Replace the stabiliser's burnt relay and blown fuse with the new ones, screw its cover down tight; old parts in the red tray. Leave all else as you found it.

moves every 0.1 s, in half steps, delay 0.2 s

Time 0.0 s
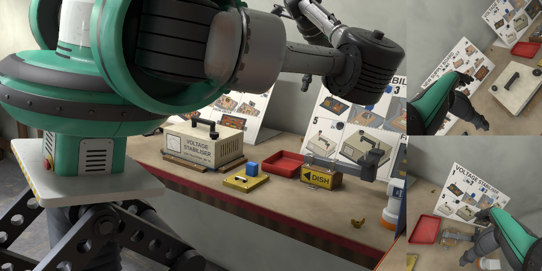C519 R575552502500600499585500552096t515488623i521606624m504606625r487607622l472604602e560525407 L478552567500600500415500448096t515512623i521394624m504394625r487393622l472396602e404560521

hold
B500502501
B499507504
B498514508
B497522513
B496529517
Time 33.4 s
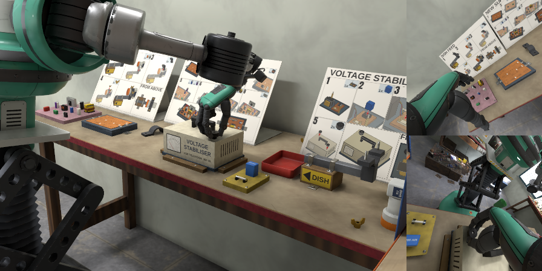C519 R510591526499600500412499452018t516530624i524562625m506563624r490543556l478542551e512531462 L365552623500600500436500423096t515512623i521394624m504394625r487393622l472396602e311560555

hold
hold
hold
R499500498499504498500t500507498i499496499m500498499
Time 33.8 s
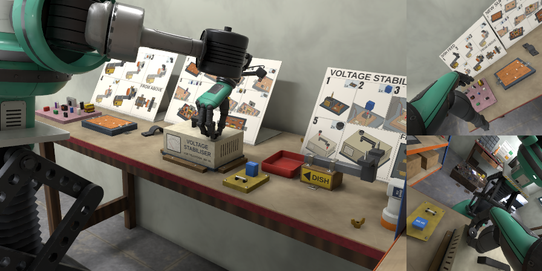C519 R510591526499600500426499432018t516530624i524562625m506563624r490543556l478542550e511529468 L365552623500600500436500423096t515512623i521394624m504394625r487393622l472396602e311560555

R499500498499510498500t500499500i500499500m500499500
R499500498500526500500i500501500m500501500
R500500500500548500500t500499500i500502500m500502500
R500500500502578499500t500499500i500503500m500503500e510500449
R500500497502602499500t501498500i500503500m500503500
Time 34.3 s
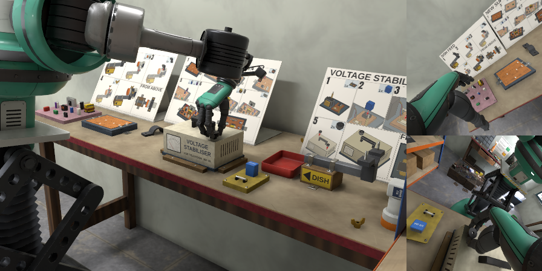C519 R510591526500600499421499439021t516527624i525563626m506564625r490543556l478542550e511529467 L365552623500600500436500423096t515512623i521394624m504394625r487393622l472396602e311560555

R500500497502614499500t500496500i500506500m500504501r500499504l500499503
R500500497501618502500t500497500i499505500e502492396
R500498497501618502500i499503500r500498507l501498506
R502498499503618500500m500501500l501499503
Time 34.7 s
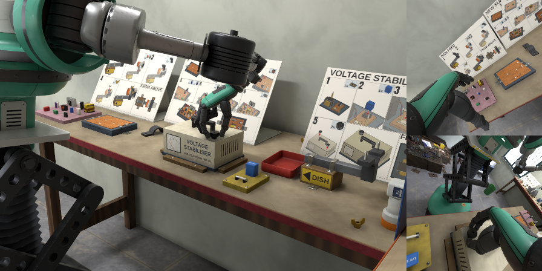C519 R510592526501600499400501499027t516525624i525567626m506567625r490543556l478541551e513530453 L365552623500600500436500423096t515512623i521394624m504394625r487393622l472396602e311560555

R499500498503618500500m500501500r500501503
R499500498502616499500r500500502l500500502
R499498498502604499500t499500500r500500502
R498498501503590498500r500499503
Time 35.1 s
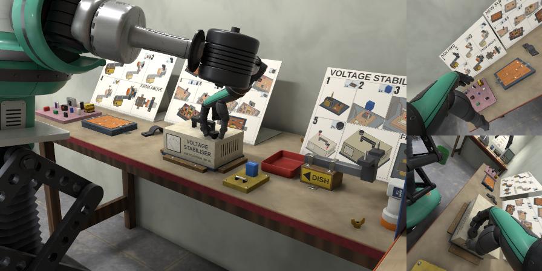C519 R510592526500600498432501573031t516524624i524570626m506569625r490541563l479539556e511526433 L365552623500600500436500423096t515512623i521394624m504394625r487393622l472396602e311560555

R498500501503582498500l500500502
R497500500502580499500
R497500500503580500500
R498498501502584499500
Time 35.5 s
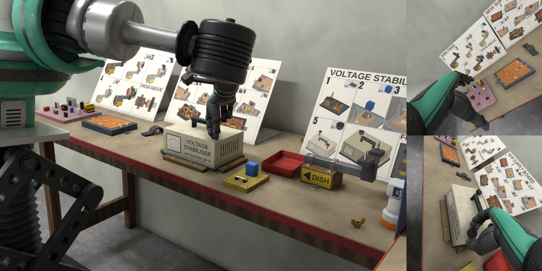C519 R510592526500600498493502600032t515523624i524570626m506570625r490541566l478539558e509522422 L365552623500600500436500423096t515512623i521394624m504394625r487393622l472396602e311560555

R500498503502594499500
R501496502502602499500e514526547
R501498502502610499500
R501498502499612498500
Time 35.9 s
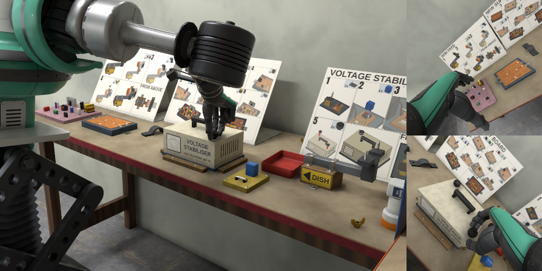C519 R510592526499600499550501586032t515523624i524570626m506570625r490541566l478539559e508524423 L365552623500600500436500423096t515512623i521394624m504394625r487393622l472396602e311560555

R498498501499596498500
R498498501499570498500
R499500498497538500500
R499500498497514500500
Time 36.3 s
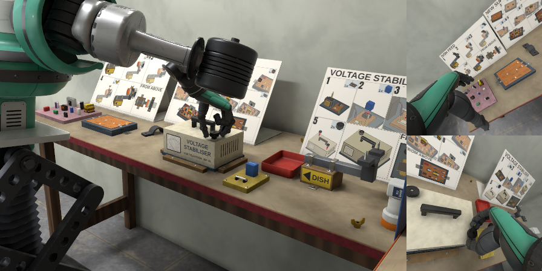C519 R510591526499600501595500530032t515523624i524570626m506570625r490541566l478539559e511532437 L365552623500600500436500423096t515512623i521394624m504394625r487393622l472396602e311560555

hold
hold
Rt500503500i500497500m500497500
R500500500500496500500t500505500i500494500m500495500
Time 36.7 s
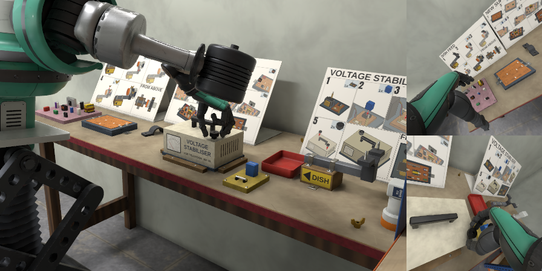C519 R510591526500600500599500514032t515523624i524570626m506570625r490541566l478539559e511535442 L365552623500600500436500423096t515512623i521394624m504394625r487393622l472396602e311560555

R500500500500492500500t500505500m500495500
R500500500500486500500t500505500i500494500m500495500
R500498500500476500500t500505500i500494500m500495500e500484480
R500498497500462500500t500499500i500494500m500499500
R499500498500432500500t500504499i500498499m500498499
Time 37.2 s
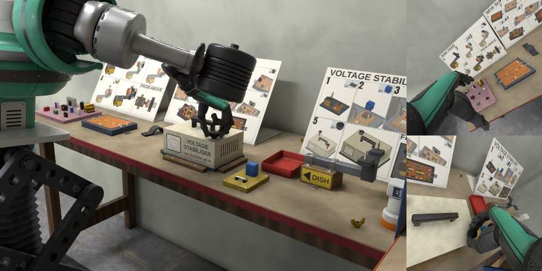C519 R510591526500600500598500519022t515528625i524564626m506565626r490541566l478539559e511534441 L365552623500600500436500423096t515512623i521394624m504394625r487393622l472396602e311560555

R499502498498402501500t500510497i499496498m500496498r500500498l501500499
R499500498500388500500t501516495i499494497m500494497r500500497l501500497
R499500498500390500500
R499500498500400500500i499493498m499493497r500500497
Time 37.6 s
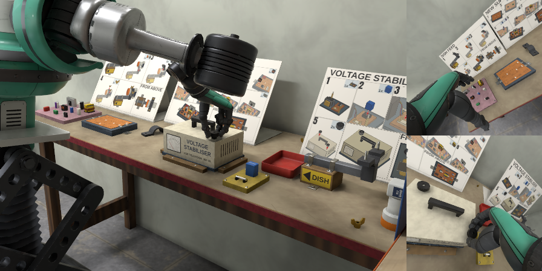C519 R510592526500600499580501560019t515529625i524562626m506563625r490541566l478539559e510528430 L365552623500600500436500423096t515512623i521394624m504394625r487393622l472396602e311560555

R502500499501410502500r500500497l501500498
R502500499501416502500l501501498
R502500499501418502500i498492498m500493498r500500497l500501498
R502500499501418502500t500513497l500500498
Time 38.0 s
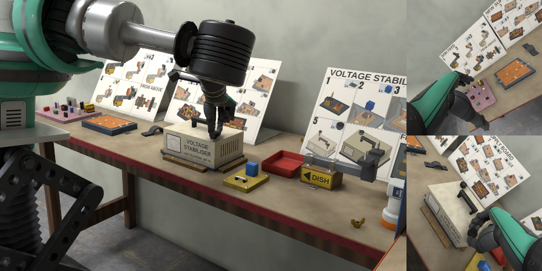C519 R510592526500600498522502598018t516530624i524563625m506563625r490540562l479539556e508523421 L365552623500600500436500423096t515512623i521394624m504394625r487393622l472396602e311560555

R500500500501416502500r500500497l500500498e513506535
R500500500500404500500
R500500500498390501500
R500500500500382503500t499513496r500501498l500501499
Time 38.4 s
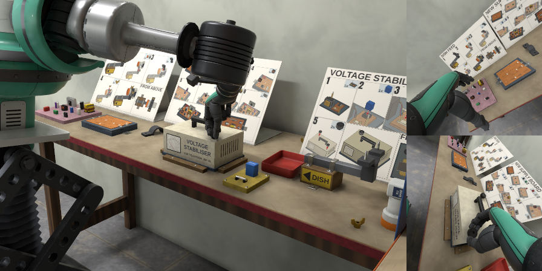C519 R510591526500600499465501594018t516530624i524563626m506563625r490540559l479540553e510523425 L365552623500600500436500423096t515512623i521394624m504394625r487393622l472396602e311560555

R500500500500380503500
R500500500498380501500e507516610
R498500501497380500500r499501499l500501499
R498500501497380500500
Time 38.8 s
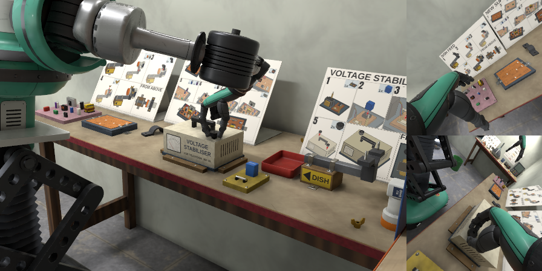C519 R510591526500600500409500541018t515530624i523563626m506563625r490541557l479541552e513529441 L365552623500600500436500423096t515512623i521394624m504394625r487393622l472396602e311560555

R498500501497384500500e491498595
R498500501497404500500
R498498501497428500500
R498498501498460501500
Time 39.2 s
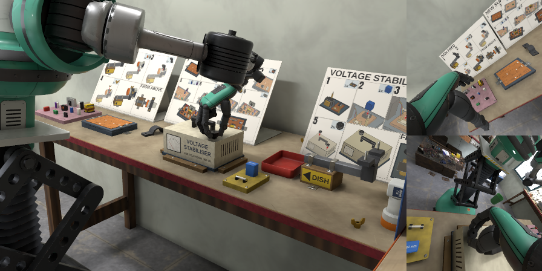C519 R510591526500600501408500460018t515529624i523562626m506563625r490542556l478542551e512530461 L365552623500600500436500423096t515512623i521394624m504394625r487393622l472396602e311560555

hold
hold
hold
R498500501499502498500t500507498i500497499m500497499r500501500
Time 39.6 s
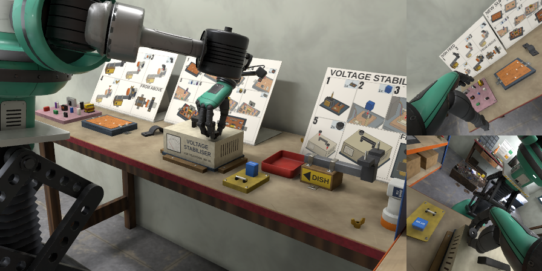C519 R510591526499600500426500433018t515529624i523562626m506563625r490542556l478542551e511529467 L365552623500600500436500423096t515512623i521394624m504394625r487393622l472396602e311560555

R498500501499508498500t499500500i500499500m500499500r500500499
R500500500500526500500t500499500i500501500m500501500r500499500
R500500500501548502500t500498500i499502500m500502500r500499500
R500500500500578500500t500498500i499502500m500503500e509502447
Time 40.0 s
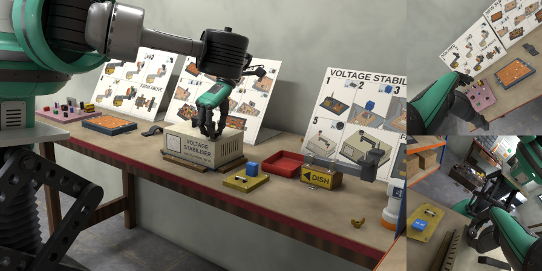C519 R510591526500600499423500436020t515528625i524563626m506563626r490542556l478542551e511529468 L365552623500600500436500423096t515512623i521394624m504394625r487393622l472396602e311560555

R500500497500602500500t500497500i500503500m500503500r500501500
R500500497500616500500t500496500i500506500m500505500r500499502l500499503
R500500497502618499500t500497500r500499506e503490394
R500500497502618499500i500503500r500499505l501498506
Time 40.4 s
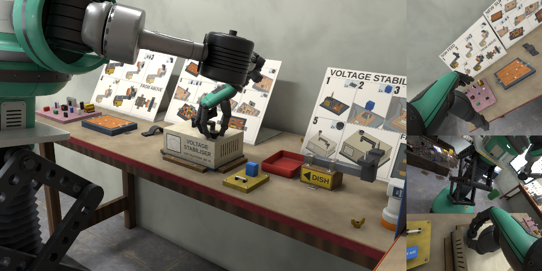C519 R510591526500600499401500489026t515525625i523566626m506567626r490542556l478542551e513530458 L365552623500600500436500423096t515512623i521394624m504394625r487393622l472396602e311560555

R500498497503618500500l500499503
R499500498503618500500r500501504l500500503
R499500498503614500500l500500502
R499500498502602499500r500500502
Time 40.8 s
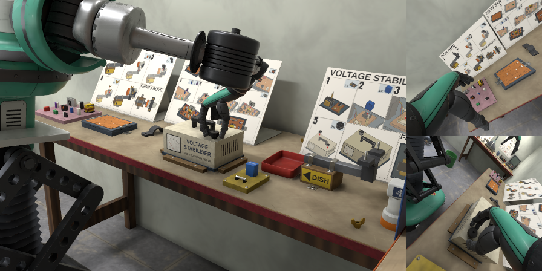C519 R510591526500600499425501566032t515523624i523570626m506570625r490540562l478540556e512528437 L365552623500600500436500423096t515512623i521394624m504394625r487393622l472396602e311560555

R499498498502590499500r500500502
R497500500502582499500l500500501
R497500500502580499500r500499501
R497500500502580499500
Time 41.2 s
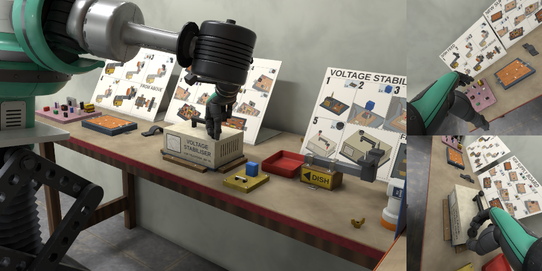C519 R510591526500600498485502599032t515523625i523570626m506570625r490541565l478540558e509523423 L365552623500600500436500423096t515512623i521394624m504394625r487393622l472396602e311560555

R498498501502584499500l501499501
R501498502502594499500
R501498502502604499500e514526547
R501498502502612499500
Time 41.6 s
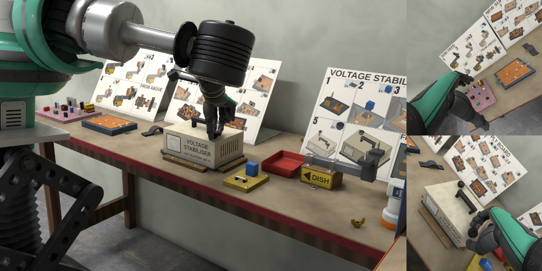C519 R510592526499600499542501591032t515523625i523570626m506570625r490540566l478539559e508523421 L365552623500600500436500423096t515512623i521394624m504394625r487393622l472396602e311560555

R501498502500612497500t500501500
R498498501499594498500
R498498501497570500500
R499500498497540500500
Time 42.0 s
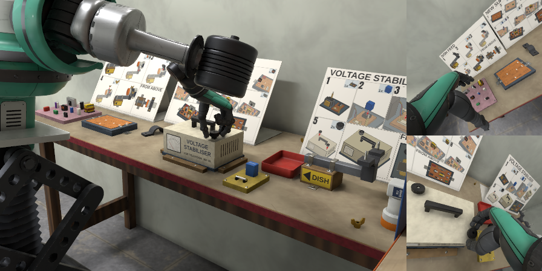C519 R510591526499600501593500537032t515523625i523570626m506570625r490540566l479539560e511530433 L365552623500600500436500423096t515512623i521394624m504394625r487393622l472396602e311560555

hold
hold
hold
R500500500498498501500t500503500i500496500m500497500
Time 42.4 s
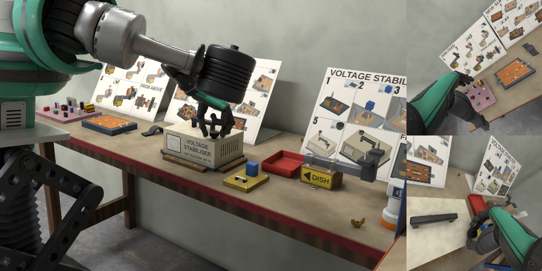C519 R510591526500600500599500513031t515524624i523570626m506570625r490540566l479539560e511535442 L365552623500600500436500423096t515512623i521394624m504394625r487393622l472396602e311560555

R500498500500496500500t500505500i500494500m500495500
R500498500500492500500t500505500i500493500m500495500
R500498500500488500500t500505500i500493500m500495500
R500500500500478500500t500505500i500493500m500495500
R502500499500462500500t500502499i500497499m500499499
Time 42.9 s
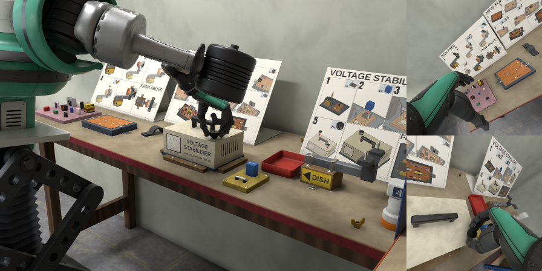C519 R510591526500600500599500516022t515528625i523565626m506566626r490540566l479539560e511535441 L365552623500600500436500423096t515512623i521394624m504394625r487393622l472396602e311560555

R500500500500430500500t501508498i499495498m500497498r500501499l500500499e496462439
R499500498500402500500t501514496i499494497m500495497r500500497l500500497
R499500498500390500500t501515496i499493498l501500497
R500502497500390500500t501516495i499492497m500494498r500500497
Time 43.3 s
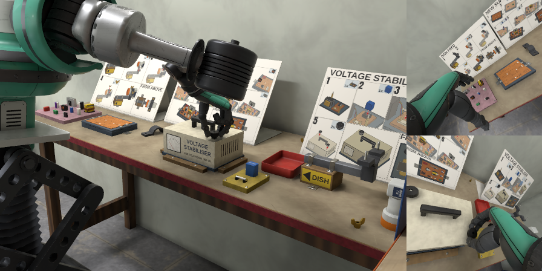C519 R510591526500600499590501543020t515528625i524562626m506564625r490540566l479539559e511531434 L365552623500600500436500423096t515512623i521394624m504394625r487393622l472396602e311560555

R500500497500398500500t501514496r500500497l501501497
R500500497501408502500i498491497m500493498
R502500499501416502500r500500497
R502500499501418502500r500500497l500500498
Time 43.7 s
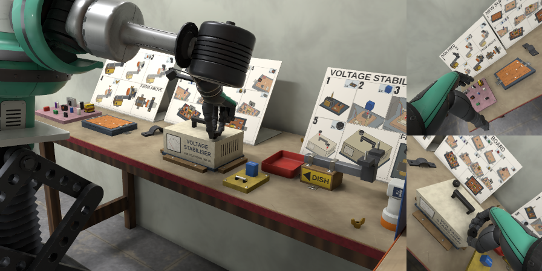C519 R510591526500600498536502593018t515531624i524563626m506564625r490540562l479539556e508523422 L365552623500600500436500423096t515512623i521394624m504394625r487393622l472396602e311560555

R502500499500418500500
R500502500500416500500t500514496r500501498l500500498
R500502500500404503500
R500500500500390503500e519522575
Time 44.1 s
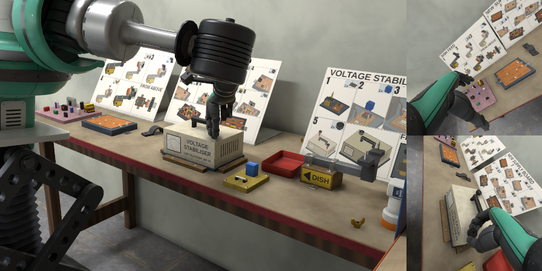C519 R510591526501600499479501598018t516530624i524563625m506563625r490540559l479540553e509523423 L365552623500600500436500423096t515512623i521394624m504394625r487393622l472396602e311560555

R500500500500382503500r499501499l500501499
R500500500498380501500
R500500500498380501500
R500500500498382501500r500501499l500501499e502510609
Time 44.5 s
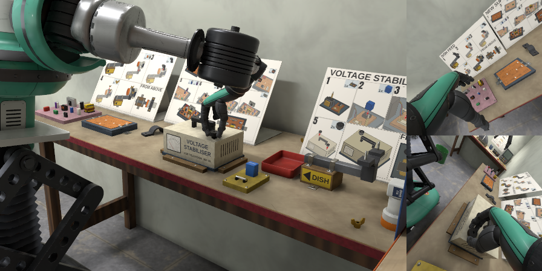C519 R510591526501600500419501558018t516530624i524563625m506563625r490541557l479540552e512527436 L365552623500600500436500423096t515512623i521394624m504394625r487393622l472396602e311560555

R498500501497382500500
R498500501497384500500
R498500501497404500500
R498500501497430500500e492492547
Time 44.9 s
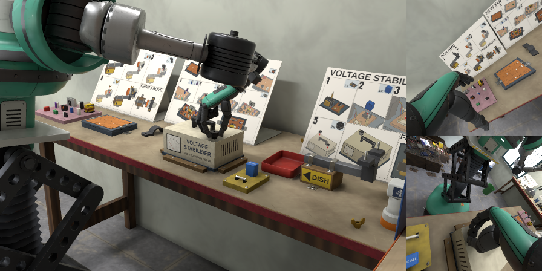C519 R510591526500600501402500479018t516530624i523563625m506563625r490542556l478542551e513530457 L365552623500600500436500423096t515512623i521394624m504394625r487393622l472396602e311560555

R500500500497460500500
hold
hold
hold
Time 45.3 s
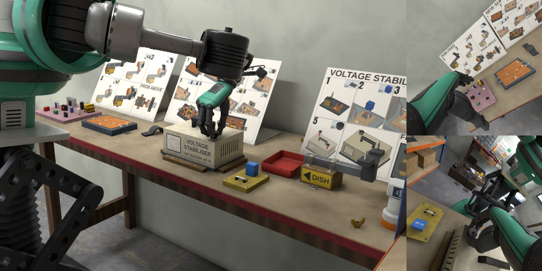C519 R510591526499600500425500433018t516530624i523563625m506563625r490542556l478542551e511529467 L365552623500600500436500423096t515512623i521394624m504394625r487393622l472396602e311560555

R499500498499502498500t499507498i500496499m500497499
R497500500500510500500t500499500i500499500m500499500
R500500500500528500500i500501500m500501500
R500500500500548500500t500499500i499502500m500502500
